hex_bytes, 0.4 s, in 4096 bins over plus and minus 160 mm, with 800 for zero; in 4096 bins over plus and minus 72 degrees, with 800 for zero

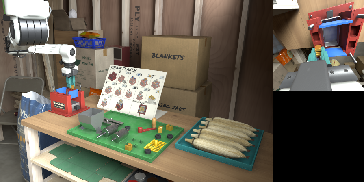R -414 395 1518, -1 99 16, -53 13 -84, 20. Base. Camera 544, 0 27 96, 100 -2 0

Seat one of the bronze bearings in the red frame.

80A8068317D282A7FEFFF800800800
